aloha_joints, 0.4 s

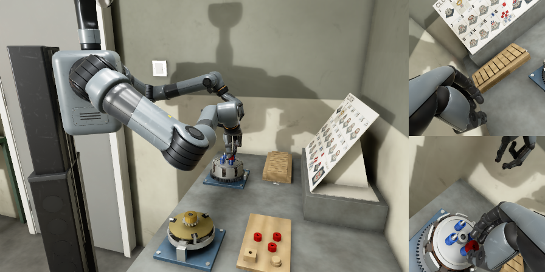R joints 44 40 -59 109 50 -58 12, 532 21 126, 1 -1 -100, 53 85 -1, 20, tips 16 29 123, 25 66 125, 6 65 124, -13 40 61. L joints 29 54 -23 104 60 -68 4, 625 255 204, 0 1 -100, -86 51 0, 13, tips 17 -32 124, 25 -62 124, 6 -61 124, -13 -40 66. Torso joints 714. Base. Camera 193 -963 524, 22 93 -30, 97 -23 -1
[0.510, 0.946, -0.404, 1.816, 1.046, -1.186, 0.072, 0.13, 0.017, -0.032, 0.124, 0.025, -0.062, 0.124, 0.006, -0.061, 0.124, -0.013, -0.040, 0.066, 0.762, 0.692, -1.023, 1.902, 0.865, -1.008, 0.215, 0.21, 0.016, 0.029, 0.123, 0.025, 0.066, 0.125, 0.006, 0.065, 0.124, -0.013, 0.040, 0.061, 0.714, 0.000, 0.000, 0.000]

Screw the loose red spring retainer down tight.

[0.510, 0.946, -0.404, 1.815, 1.048, -1.186, 0.070, 0.13, 0.017, -0.032, 0.124, 0.025, -0.062, 0.124, 0.006, -0.061, 0.124, -0.013, -0.040, 0.066, 0.984, 0.597, -1.007, 1.536, 1.643, -1.207, -0.946, 0.19, 0.017, 0.030, 0.123, 0.025, 0.062, 0.124, 0.006, 0.063, 0.124, -0.013, 0.040, 0.067, 0.714, 0.000, 0.000, 0.000]
